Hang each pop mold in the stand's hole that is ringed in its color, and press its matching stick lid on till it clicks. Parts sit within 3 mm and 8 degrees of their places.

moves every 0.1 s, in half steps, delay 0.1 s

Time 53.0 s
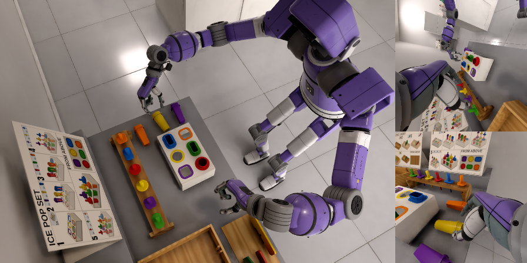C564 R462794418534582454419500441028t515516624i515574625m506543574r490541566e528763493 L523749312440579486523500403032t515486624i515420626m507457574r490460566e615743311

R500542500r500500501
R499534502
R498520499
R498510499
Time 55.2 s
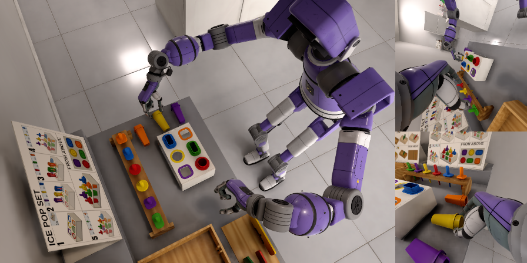C564 R462799418532584456420499440018t515524624i515570625m507543569r490541560e528763493 L523749312440579486523500403032t515486624i515420626m507457574r490460566e615744311

R512412479513478534500
R518402471516470543500m500500497r500501498
R521404466517466549500
R524410458518464551500m500501498r500501498
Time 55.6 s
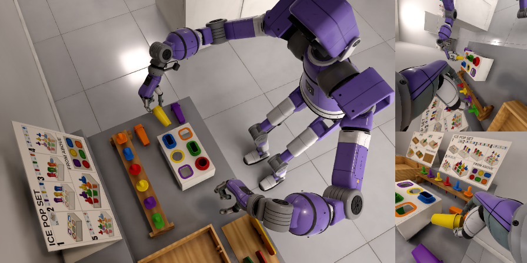C564 R464779413514594470435486426018t515524624i515570625m507543565r490542557e524757495 L523749312440579486523500403032t515486624i515420626m507457574r490460566e615743311

R527420453518464551500
R530432450519466550500
R534442441518466551500m500501499
R538452434518464551500e480478466
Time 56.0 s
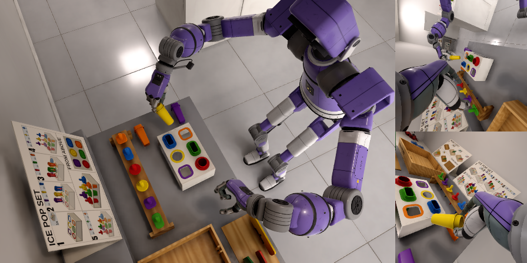C564 R469762403481597484465478409018t515524624i515570625m507544564r490543556e519752490 L523749312440579486523500403032t515486624i515420626m507457574r490460566e615743311

R540466428519464550500
R542478422517466549500
R549492412516466550500
R551504409517468549500
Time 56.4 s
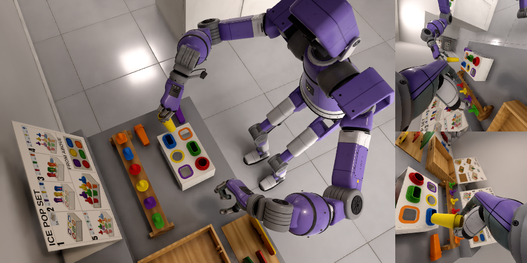C564 R476755387449585488498485401018t516524624i515570625m507545563r490543556e516749479 L523749312440579486523500403032t515486624i515420626m507457574r490460566e615743311

R550516410515472542500
R544522419510478534500
R531520441507486522500
R519512462504490512500
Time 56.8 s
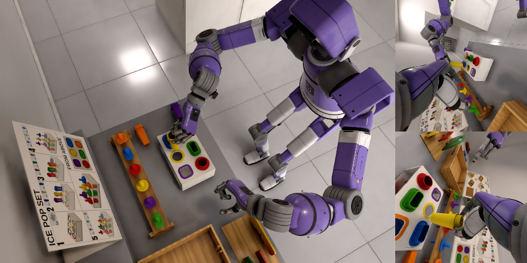C564 R486758368429568484520498402018t516524624i515570625m507545563r490543556e516752467 L523749312440579486523500403032t515486624i515420626m507457574r490460566e615743311

R511506481
R503502495
R500502500500500500500
hold
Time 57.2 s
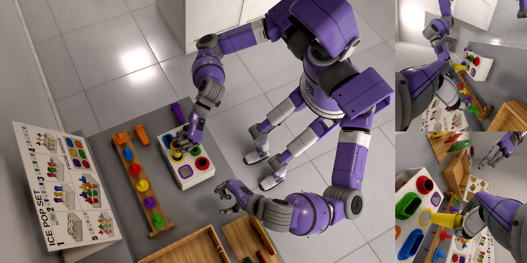C564 R487759364427566483523500403018t516524624i515570625m507545563r490543556e517752465 L523749312440579486523500403032t515486624i515420626m507457574r490460566e615743311

R500502500
R500512500
R499526502
R499548502502500501500
R500566500
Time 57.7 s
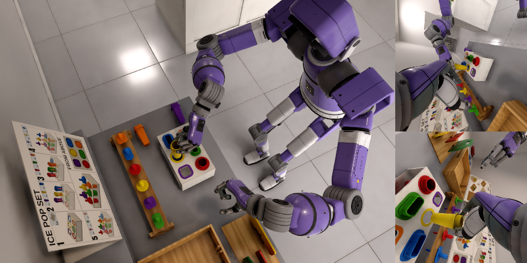C564 R487763364427566483523500403018t516524624i515570625m507545563r490543556e518755466 L523749312440579486523500403032t515486624i515420626m507457574r490460566e615743311

R500574500
R502572501
R502560501
R499544502
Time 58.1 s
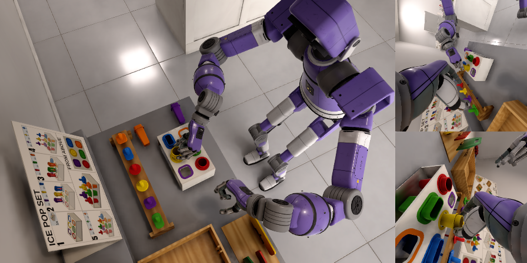C564 R488779365426566483523501403018t516524624i515570625m507545563r490543556e522762468 L523749312440579486523500403032t515486624i515420626m507457574r490460566e615743311

R500526500
R500516500
hold
hold
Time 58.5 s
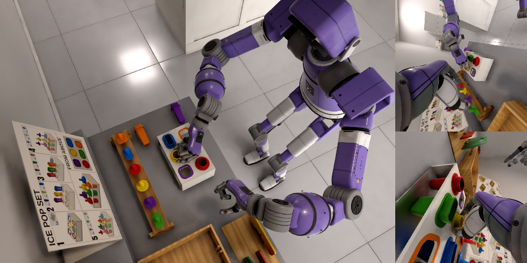C564 R487784365426565483523501403018t515524624i515570625m507545563r490543556e523763468 L523749312440579486523500403032t515486624i515420626m507457574r490460566e615743311

Rt501514497i502486497
Rt500505499i501495499
Rt500499500i500501500
Rt500499500i500501500
Rt500498500i500501500
Rt500498500i500502500
Rt500494500i500506500m500499502r500499502
R500500500t500493500i500507500m500499505r500499505
Rt500495500i500504500m500498507r500498506
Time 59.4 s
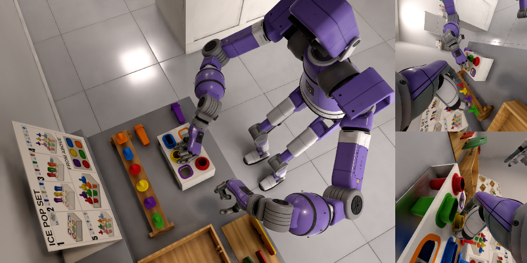C564 R487785365426566483523501403027t515518624i515576625m507544564r490542557e523763468 L523749312440579486523500403032t515486624i515420626m507457574r490460566e615743311

Rm500499507r500499506
R500498500m500500505r500499505
R500490500i500501500m500501503
R499478502498502499500r500500502
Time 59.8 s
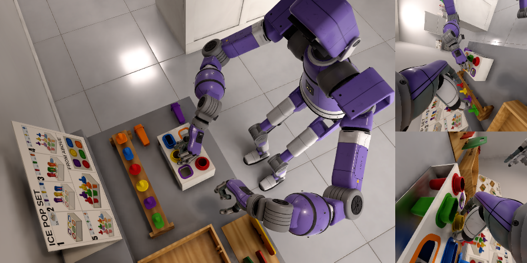C564 R487784365426566483523501403031t515515624i515579625m507543573r490540565e523763468 L523749312440579486523500403032t515486624i515420626m507457574r490460566e615743311

R498470506497506493500m500500501
R497464515493512485500e488484506
R494466530487520474500e492490519
R490474546482530463500
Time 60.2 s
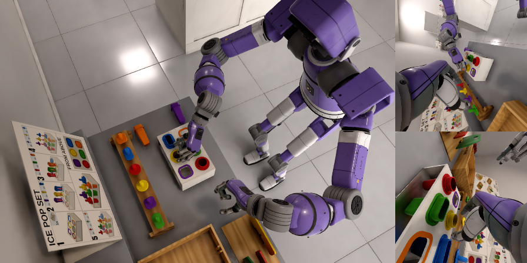C564 R487777367431571485516495401032t515514624i515579625m507544574r490540566e521761470 L523749312440579486523500403032t515486624i515420626m507457574r490460566e615744311

R488488562482534456500
R488496574479536454500
R486504587477540452500
R485510592480540452500
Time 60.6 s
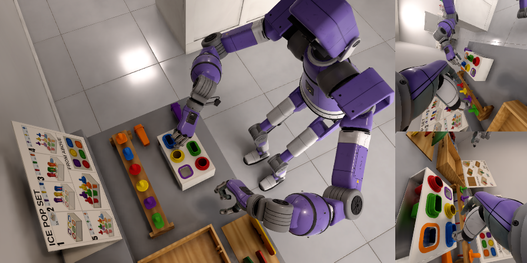C564 R486776382454588487485478403032t515514624i515579625m507543574r490540566e524763482 L523749312440579486523500403032t515486624i515420626m507457574r490460566e615744311

R483516598478540451500
R483520598477538452500
R483526598479538454500
R484530596480538452500
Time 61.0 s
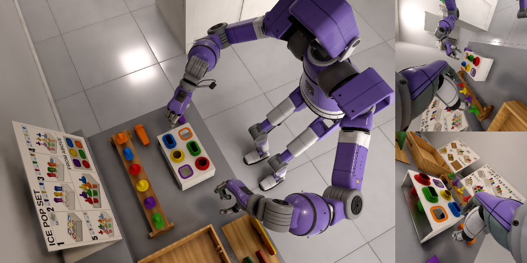C564 R483780403485597480449475418032t515514624i515579625m507543574r490540566e532765500 L523749312440579486523500403032t515486624i515420626m507457574r490460566e615744311

R486534590477538452500
R487538586477540452500
R489538572480538455500
R489536561481534457500
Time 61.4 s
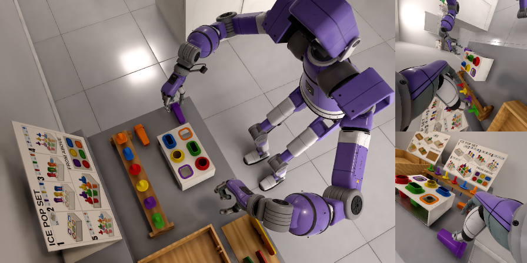C564 R482787422511593464420487441032t515514624i515579625m507543574r490540566e541764513 L523749312440579486523500403032t515486624i515420626m507457574r490460566e615744311

R492528543486526468500
R495520525492516480500
R498510510495508489500
hold
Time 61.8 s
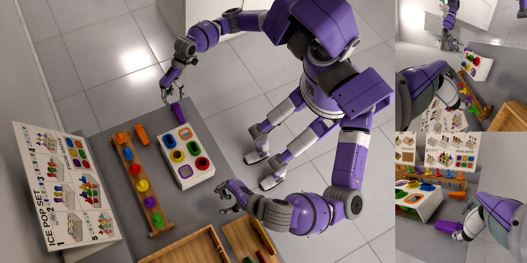C564 R481792430523584452410500456032t515514624i515579625m507543574r490540566e545764516 L523749312440579486523500403032t515486624i515420626m507457574r490460566e615744311

R500500500
hold
R500502500t500503500i500497500
R500512500t500504500
R502524501t501510499i501490499m500500498r500500498
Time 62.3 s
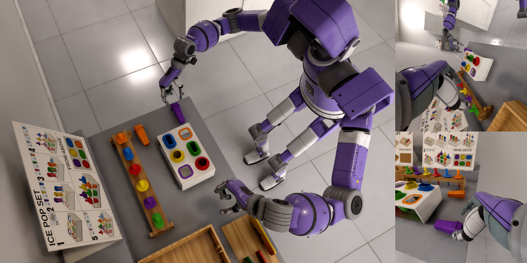C564 R481793430524584451410500457029t515517624i515577625m507543574r490540566e545765516 L523749312440579486523500403032t515486624i515420626m507457574r490460566e615744311

R502536501t500501500i500498500m500500501r499500500
R500540500i500502500r500500501
R500534500
R500522500
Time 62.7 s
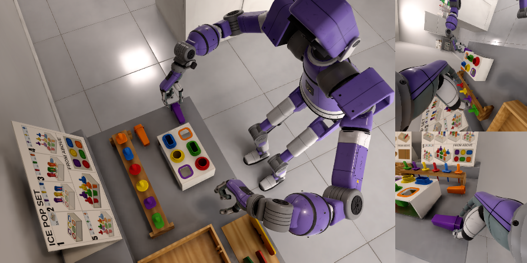C564 R481801430524584451410500457026t515518624i515576625m507543575r490540566e547767515 L523749312440579486523500403032t515486624i515420626m507457574r490460566e615744311

R500510500
hold
R500500500
hold
Rt500503500i500498500
Rt500505500i500496500
hold
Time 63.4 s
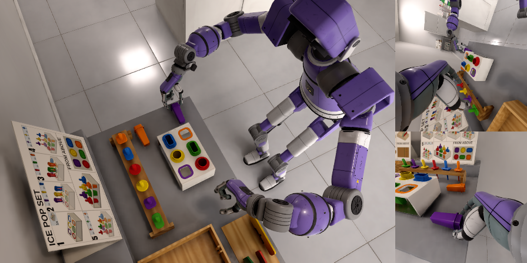C564 R481802430524584451410500457025t515519624i515575625m507543575r490540566e547768514 L523749312440579486523500403032t515486624i515420626m507457574r490460566e615744311

Rt500504500i500497500
Rt500503500i500497500
Rt500503500i500497500
Rt500504500i500497500
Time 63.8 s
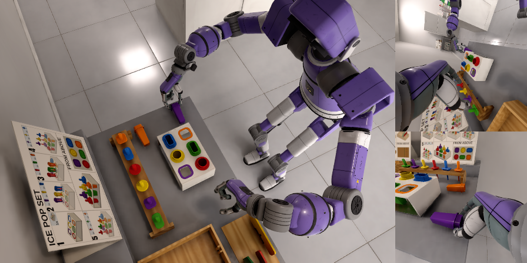C564 R481802430524584451410500457018t515525624i515571625m507543575r490540566e547768514 L523749312440579486523500403032t515486624i515420626m507457574r490460566e615744311

Rt500502500i500498500m500500499
Rt500509498i501491498m500500497r500500498
Rt501517495i502483496r500500497
R500498500t501519494i502482495m500500497r500500497
R501488498t502519495i503481495m500500497r500500497
R499474497502498501500m500500497r500500497
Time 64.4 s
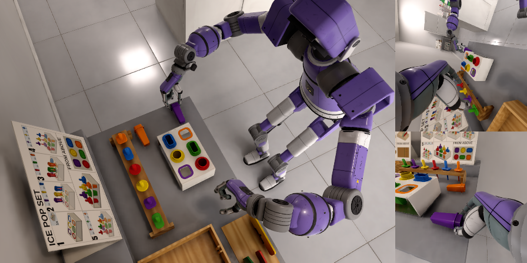C564 R481801430524584451410500457015t515527624i515570625m507544570r490540563e547767514 L523749312440579486523500403032t515486624i515420626m507457574r490460566e615744311

R501450491503494507500i502481495m500500497r500500497
R505428482504488515500m500500497r500500497
R507408469507480525500
R509400455509474528500m500500497r500501497
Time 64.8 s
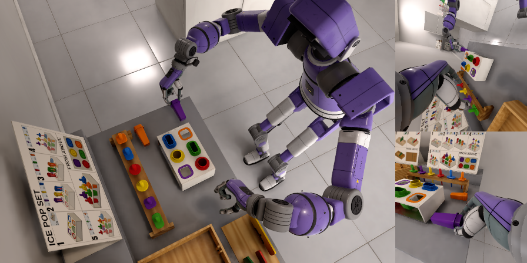C564 R482787426518588457415492448015t515527624i515570625m507544567r490540559e542763515 L523749312440579486523500403032t515486624i515420626m507457574r490460566e615744311

R511396442512468535500
R516404431511466540500
R520416419512464542500m500501498r500501499
R521428410514462544500
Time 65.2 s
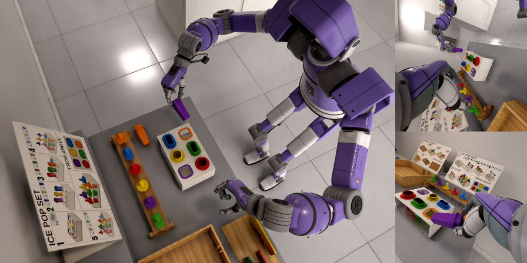C564 R484766411500595468436476427015t515527624i515570625m507544564r490542557e530759504 L523749312440579486523500403032t515486624i515420626m507457574r490460566e615744311

R522444401515460545500
R525458393514460546500
R527472387513458548500
R526484389513458548500
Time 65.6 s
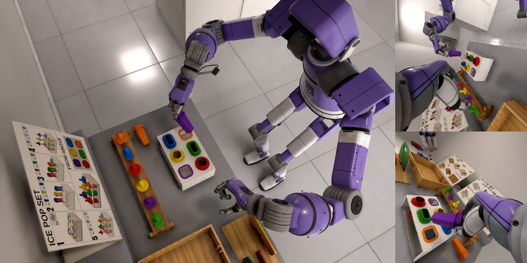C564 R488756389475594476471469409016t515527624i515570625m507545563r490542556e520756485 L523749312440579486523500403032t515486624i515420626m507457574r490460566e615744311

R527496387514456551500
R526506396515458549500
R523512404515458549500
R521518410515458549500
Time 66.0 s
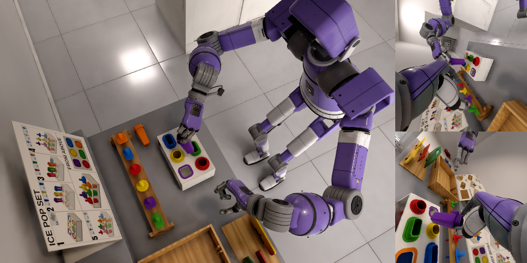C564 R493756365449582474514478403016t515527624i515570625m507545563r490542556e517753467 L523749312440579486523500403032t515486624i515420626m507457574r490460566e615744311

R518520425513460548500
R514518441512464542500
R510516461508472530500
R507510476505480521500
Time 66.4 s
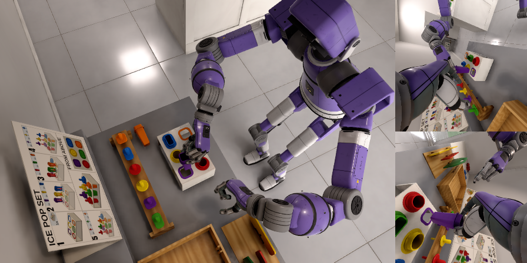C564 R495759351433566466543497410016t515527624i515570625m507545563r490542556e516750458 L523749312440579486523500403032t515486624i515420626m507457574r490460566e615744311

R504506488502490511500
hold
hold
hold
R499512502
